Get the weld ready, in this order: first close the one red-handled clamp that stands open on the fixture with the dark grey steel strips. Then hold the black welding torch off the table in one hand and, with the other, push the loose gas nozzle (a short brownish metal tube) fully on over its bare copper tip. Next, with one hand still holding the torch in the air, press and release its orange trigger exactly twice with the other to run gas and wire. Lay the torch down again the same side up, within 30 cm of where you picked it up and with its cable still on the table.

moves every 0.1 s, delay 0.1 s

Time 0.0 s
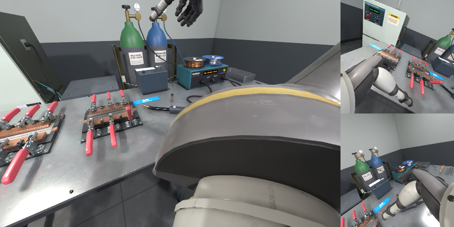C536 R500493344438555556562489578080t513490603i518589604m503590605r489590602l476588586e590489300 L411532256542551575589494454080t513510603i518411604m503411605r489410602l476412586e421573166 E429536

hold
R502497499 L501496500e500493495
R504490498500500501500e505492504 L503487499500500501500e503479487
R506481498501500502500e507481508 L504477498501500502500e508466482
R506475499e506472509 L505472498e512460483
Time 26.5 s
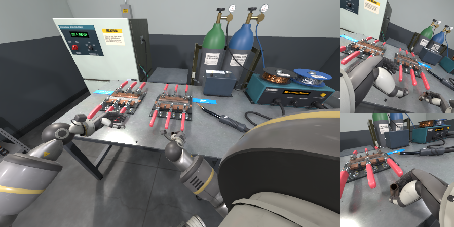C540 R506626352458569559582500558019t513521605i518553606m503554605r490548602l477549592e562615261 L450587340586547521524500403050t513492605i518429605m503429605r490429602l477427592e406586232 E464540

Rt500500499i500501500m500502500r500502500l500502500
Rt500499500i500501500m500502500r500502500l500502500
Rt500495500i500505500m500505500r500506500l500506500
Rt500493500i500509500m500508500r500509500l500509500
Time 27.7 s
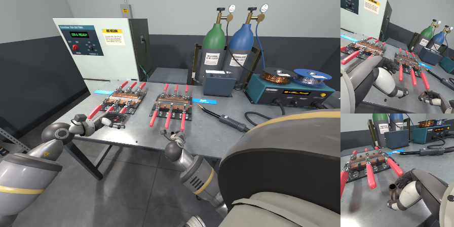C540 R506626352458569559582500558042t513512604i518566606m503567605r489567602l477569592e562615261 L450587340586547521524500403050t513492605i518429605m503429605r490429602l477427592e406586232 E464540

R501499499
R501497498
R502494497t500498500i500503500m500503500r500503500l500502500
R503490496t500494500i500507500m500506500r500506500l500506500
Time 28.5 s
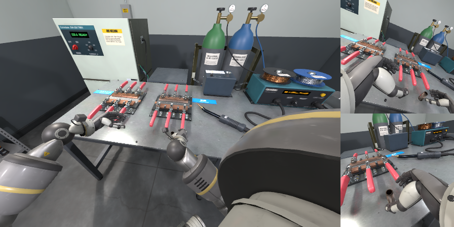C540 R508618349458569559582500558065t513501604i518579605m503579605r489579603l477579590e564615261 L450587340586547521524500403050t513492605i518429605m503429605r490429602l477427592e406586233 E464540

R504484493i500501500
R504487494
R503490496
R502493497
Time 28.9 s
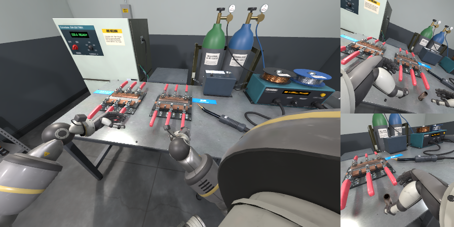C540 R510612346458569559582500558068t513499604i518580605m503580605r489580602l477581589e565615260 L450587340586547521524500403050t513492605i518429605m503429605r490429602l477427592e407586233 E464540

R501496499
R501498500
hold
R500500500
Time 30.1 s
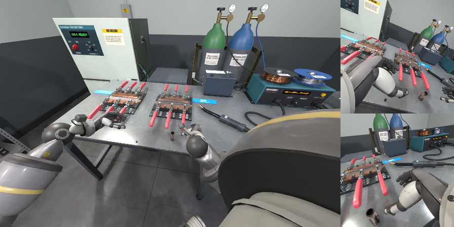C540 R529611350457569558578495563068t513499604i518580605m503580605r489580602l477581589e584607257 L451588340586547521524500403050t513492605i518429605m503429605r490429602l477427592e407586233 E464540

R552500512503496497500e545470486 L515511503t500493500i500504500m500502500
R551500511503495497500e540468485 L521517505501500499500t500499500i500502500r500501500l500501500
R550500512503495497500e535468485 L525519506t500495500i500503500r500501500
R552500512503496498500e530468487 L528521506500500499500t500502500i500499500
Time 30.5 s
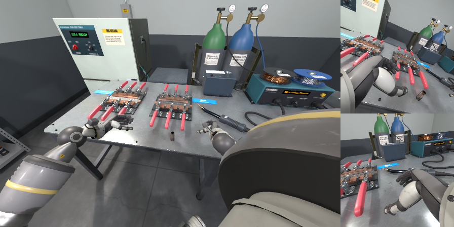C540 R551611355456569558572489568068t513499604i518580605m503580605r489580602l477581589e602593251 L460594342587546521523500403044t513489605i518432605m503431605r490431602l477429592e412590234 E464540

R552499512503496498500e526468489 L529522506500500498500
R551500512503496497500e522470490 L529522506i500499500
R551500511503496497500e518473491 L529521506501500499500
R551500511503496497500e516474496 L528521506501500499500
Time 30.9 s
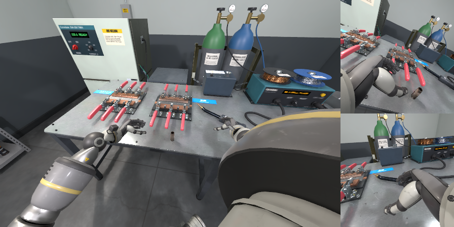C540 R574611361454568558567484572068t513499604i518580605m503580605r489580602l477581589e612579247 L473604345588543521523500403046t513490605i518431605m503431605r490431602l477429592e420595238 E464540

R551501512503496497500e516473500 L527522506500499498500
R550500512503495497500 L525520507
R550500511503496497500 L524517506
R546503510503497498500 L521516505
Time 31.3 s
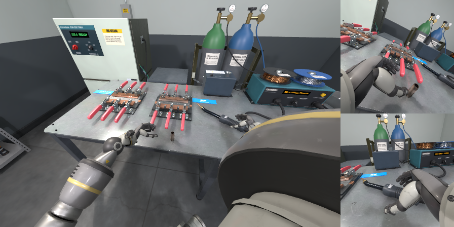C540 R597611366453567558561477576068t513499604i518580605m503580605r489580602l477581589e619567249 L484613348588542522524500403046t513490605i518431605m503431605r490431602l477429592e429599241 E464540

R539507510502497498500 L517513504
R531510508 L512509503
R522511506501499499500 L509507502
R513510505 L505504501
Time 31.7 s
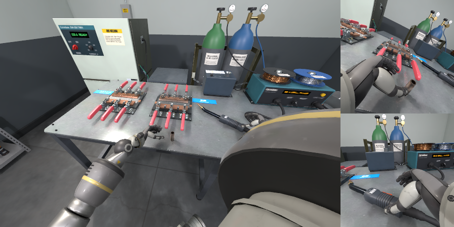C540 R611614370453567558558474577068t513499604i518580605m503580605r489580602l477581589e620565253 L490617349588542522524500403046t513490605i518431605m503431605r490431602l477429592e434600242 E464540

R508508503
R504505501 L500500500
hold
hold
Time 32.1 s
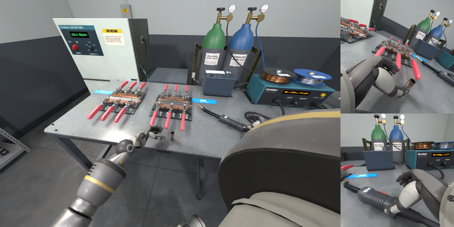C540 R613617370453567558558474577068t513499604i518580605m503580605r489580602l477581589e620566255 L491618349588542522524500403046t513490605i518431605m503431605r490431602l477429592e434600242 E464540

hold
R498502502 L501501500t500497500i500504500m500504500r500503500l500503500
R496505503 L502502501t500495500i500505500m500505500r500505500l500504500
R494508505 L505504501t500496500i500502500m500501500l500505500
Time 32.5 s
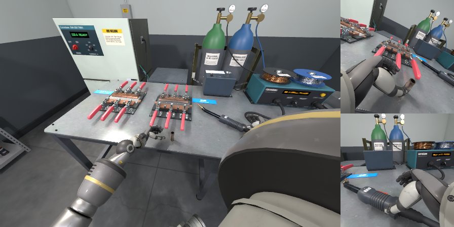C540 R612618371453567558558474577068t513499604i518580605m503580605r489580602l477581589e619567255 L491618350588542522524500403041t513488605i518434605m504434605r490433602l477431592e435600243 E464540

R493511507500500501500 L507505502t501486498i500507499m500503499
R493514507 L508507502t500499500i500501500m500502500l500501500
R493515506 L508508502t500493499i500505500m500504500
R495515504 L509508502t499505500i500498500m500501500
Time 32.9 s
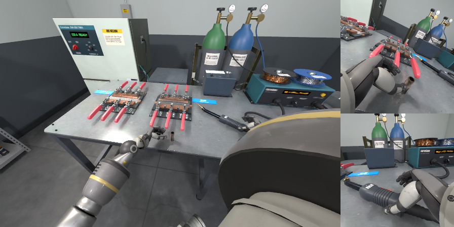C540 R609623374452566558558475577068t513499604i518580605m503580605r489580602l477581589e617573258 L495621350588542522524500403031t513481604i518438605m504437605r490436602l477434592e437600244 E464540

R498514502 L510507502i500498500
R499512501 L509506502m500499500e501497506
R499510500t500502500i500497500m501498500r500499500l500499501 L508505502e499495507
R500508500t500506500i500494500m501495500r500496500l500496502 L507504503
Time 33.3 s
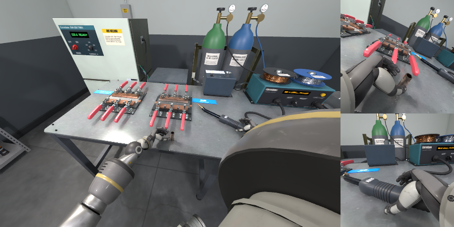C540 R608629375452566558558475577068t513499604i518579605m503580605r489580602l477581590e615577259 L499624351588542522524500403035t512485604i518436605m504437605r490436602l477434592e439599246 E464540

R501506500i500494500m500495500 L508504502
Rt500505500i500494500m500495500r500496500l500497501 L508504501
Rt500505500i500494500m500495500r500496500l500495501 L507504501e501497505
Rt500505500i500494500m500495500r500496500l500495500 L506503502e499495506
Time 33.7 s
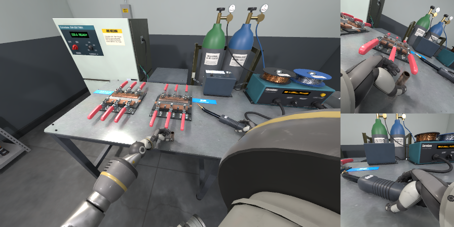C540 R609631375452566558558475577054t513505604i518571605m503573605r489575602l477574592e614578260 L502625352588542522524500403036t512485604i518436605m504437605r490436602l477434592e440599248 E464540

R500500500t500505500i500495500m500495500r500496500l500497500 L505502502e499496505
Rt500505500i500495500m500495500r500495500l500500499 L504501501e498497504
Rt500505500i500495500m500495500r500495500l499502499 L502501500e497497503
Rt500504500i500498500m500495500r500495500l499502498 Le498498502
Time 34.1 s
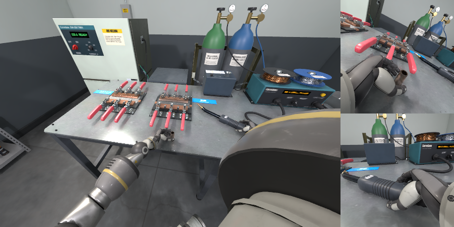C540 R609630375452566558558475577042t513511604i518566605m504567605r490569602l478568593e614578259 L504626353588542522524500403036t512485604i518436605m504437605r490436602l477434592e440597249 E464540

Rt500504500i500501500m500495500r500495500
Rt500499500m500495500r500495500l500503499
Rm500495500r500495500l500506499 Lt500499500i500501500m500501500r500502500l500501500
Rm500495500r500495500 Lt500495500i500504500m500505500r500505500l500504500
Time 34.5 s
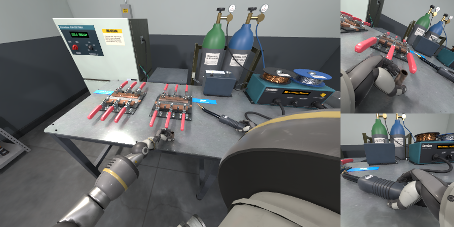C540 R609630375452566558558475577040t513512604i518567605m504562606r490563602l477573592e614578260 L504626353588542522524500403035t512485604i518436605m504437605r490436602l477434592e439597250 E464540

Rt501517497i500492499m500496498l500501500 Lr500505500
Rt502531492i499484497m500493497l500498500 Li500504500m500505500r500505500l500504500
Rt501523495i500489498m500495498l500498500 Lt500497500i500504500m500505500r500505500l500504500
Rt501524494i500487498m500493498r500499500l500499500 Li500504500m500505500r500505500l500504500
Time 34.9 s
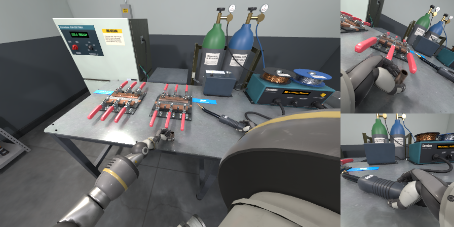C540 R608631374452566558558475577035t513515604i517565605m503562605r490560603l477572592e614578260 L504626353588542522524500403025t512480604i518441605m504443605r490442602l477439592e439597250 E464540

Rt502527492i500485497m500491497l500499500 Lt500497500i500504500m500505500r500505500l500505500
Rt502530491i499484497m500490497l500498500 Lt500497500i500504500m500505500r500505500l500505500
Rt502532490i499481496m501488497r500498499 Li500504500m499500500r500505500l500505500
Rr500494498 Lt500502500i500504500r500505500l500505500
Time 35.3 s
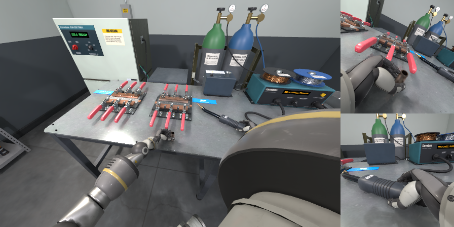C540 R608631375452566558558475577035t513516604i517565605m503561605r489560603l477571592e614578260 L504626353588542522524500403020t513479604i518446605m503446606r490449602l477445592e439597250 E464540

Rl500498500 Li500502500m500499499r500505500l500506500
Lt501488497i500505498m501505498r500502500l500504500
L500500500t503474492i500510497m501508498
Lt504467487i499515494m500510497r500502499
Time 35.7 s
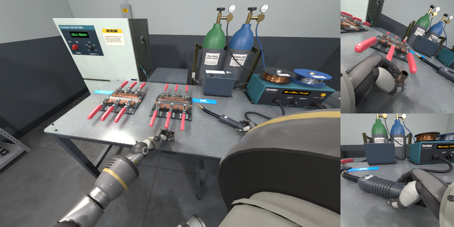C540 R609631375452566558558475577035t513515605i517564605m504561605r489559602l477569592e614578260 L504626353588542522524500403017t513477604i518447605m504447605r490452603l477450592e439597249 E464540

Rt502532489r501496499l500498500 Lt503470488i499516494r500504498
Li499519492m500512495r501506497l500501500
Lm501512495
Lt502471487r501504499
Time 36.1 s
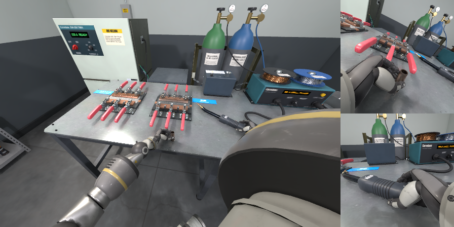C540 R609631375452566558558475577035t513515605i517564605m504561605r490559602l477567592e614578260 L504626353588542522524500403015t514476604i518447605m502448605r490454601l477451592e439597250 E464540

Rl500498500 Lr500502499
hold
hold
hold
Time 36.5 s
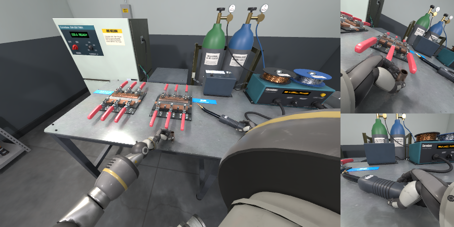C540 R608631375452566558558475577035t513515605i517564605m504561605r490559602l477565592e614578260 L504626353588542522524500403015t514476604i518447605m503448605r490454601l477451592e439597250 E464540

Ri500482496l500498500
hold
hold
Lt500471487r500501500
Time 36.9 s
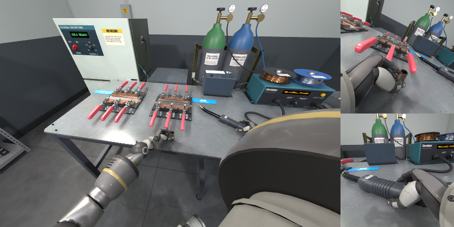C540 R609631375452566558558475577035t513515605i517564605m504561605r490559602l477564592e614578260 L504626353588542522524500403015t514476604i518447605m503448605r490454601l477451592e439597250 E464540

Rr500497499l500498500
hold
hold
Lt500484495i499510497m501506498
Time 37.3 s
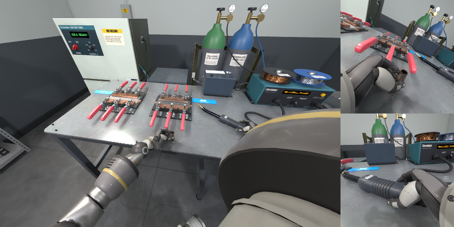C540 R608631375452566558558475577035t513515605i517564605m504561605r490559602l477562592e614578260 L504626353588542522524500403015t513476604i518447605m503448605r490454601l477451592e439597250 E464540

Rt501532489i500482496l500498500 Lt501500500i500501500m500501500r500500499
Lt500501500i500499500m500499500r500499500l500499500
Rt502534487i500481495r500496499
Rt502538485i500479495m500487496l500498500 Lt500500499i500499500m500499500r500498501l500498500
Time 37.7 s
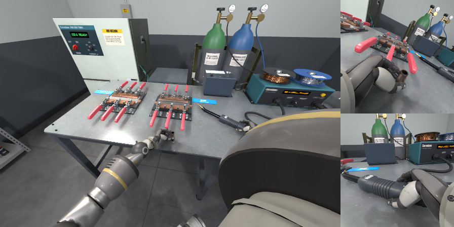C540 R609631375452566558558475577035t513515605i518564605m504561605r489559602l477560592e614578260 L504626353588542522524500403020t514478605i518445605m503446606r490453601l477450592e439597250 E464540

Rt503541481i500476493m500486495r500495499l500498500 Li500499500m500499500r500498500l500498500
Rt504543480i499475493m500485495l500497500 Lt499504500i500495500m500495500r500494500l500494500
Lt499507500i500492500m500491499r500488500l499490500
Rr501494499 Lm500492500l500490500
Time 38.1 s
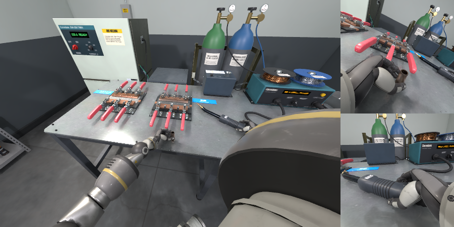C540 R608631375452566558558475577034t513516604i517565605m503561605r489559602l476558592e614578260 L504626353588542522524500403027t513482604i518441605m503442605r490447601l477445592e439597249 E464540

Rt502536486i500478495m501487496r501495499l501500500 Lt499503500i500497500r500490501l500491500
Rt501531489i501481496m501489496 Li500499500
hold
Rl500499500 Lt500499500
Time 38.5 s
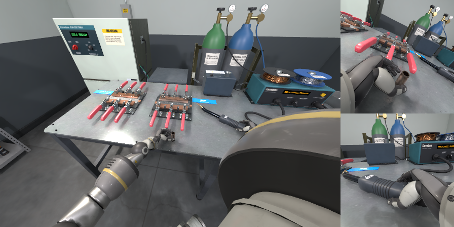C540 R609631375452566558558475577035t513516604i518565605m503561605r490559602l477558592e614578260 L504626353588542522524500403035t513485604i518437605m503437605r490438602l477436592e439597249 E464540

Rt501536486i499479494m501488496r500495499 Lr500499500
Rt502539483i499477493m501487495
Rt503543480i499475492m501485495r500494498
Rl501500500
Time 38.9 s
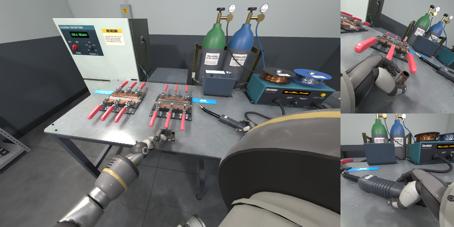C540 R609631375452566558558475577034t513516604i518564605m504561605r489558602l477557592e614578260 L504626353588542522524500403034t513484604i518437605m503437606r490437602l477436592e439597249 E464540

hold
hold
L502500499
Rl499499500 L503500499e499498502
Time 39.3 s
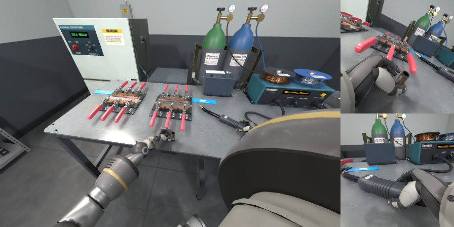C540 R609631375452566558558475577034t513516604i518564605m504561605r489558602l477558592e614578260 L504626352588542522524500403034t513484604i518437605m503437606r490437602l477436592e440597249 E464540

L504499499500501501500e497496503
L502500499e497497502
Rl501501500 L501500499500500500500e498499501
hold
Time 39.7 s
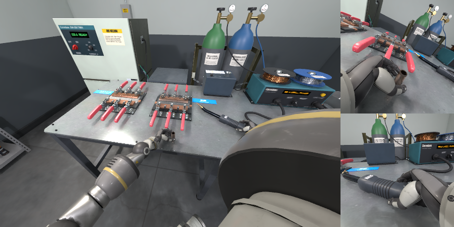C540 R609631375452566558558475577034t513516604i518564605m504561605r489558602l477557592e614578260 L505626352588543521523500403034t513484604i518437605m503437606r490437602l477436592e439596250 E464540

L500500500
Rl500499500 Lt500499500i500502500m500502500r500502500
Lt500496500i500505500m500506500r500505500l500503500
Li500505500r500505500
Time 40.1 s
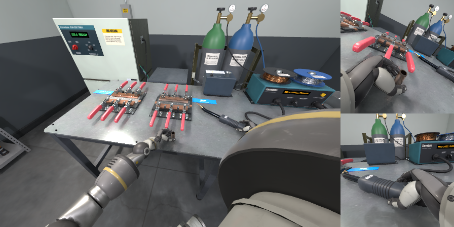C540 R609631375452566558558475577034t513516604i518564605m504561605r489558602l477558592e614578259 L505626352588543521523500403031t513483604i518439605m503439606r490439602l477436592e438596250 E464540

Lt500496501i500506500m500506500r500505500l500504500
Lt500497501i500506500m500506500r500505500l500504500
Lt500496500i500506500m500506500r500505500l500504500
Lt500494500i500506500m500506500r500505500l500504500
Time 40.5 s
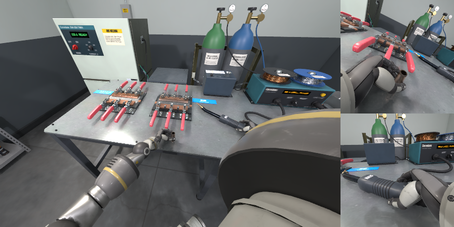C540 R609631375452566558558475577034t513516604i518564605m504561605r489558602l477558592e614578259 L505626352588543521523500403020t513479605i518446606m503446606r490445602l477441592e438596250 E464540

Lt500499500i500506500m500501500r500505500l500505500
Lt500492498i499504499m501503499r500507500l500507500
Lt502479493i499509496m501506497l500508500
Lt503468486i499514493m501509495
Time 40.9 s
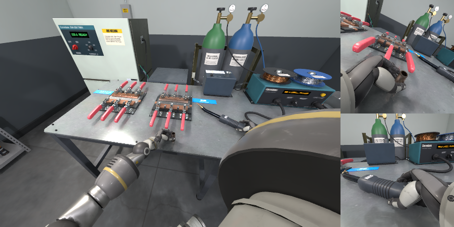C540 R609631375452566558558475577034t513516604i518564605m504561605r489558602l477558592e614578260 L505626352588543521523500403017t513478605i518448606m504447606r489451603l477448592e438596250 E464540

Lt503467485i499517492m500510495r501505498
Li499518493m500511496r501506497l500502500
Lt501470487m500511496r501507497
Lr501505498
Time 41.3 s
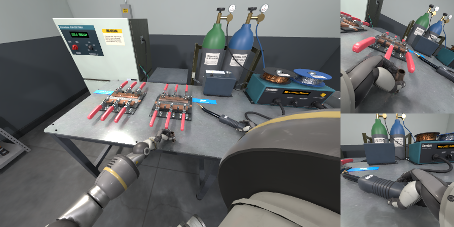C540 R609631375452566558558475577034t513516604i518564605m504561605r489558602l477558592e614578260 L505626352588543521523500403014t515475604i517448605m503448605r490452602l477452592e438596250 E464540

hold
hold
hold
hold
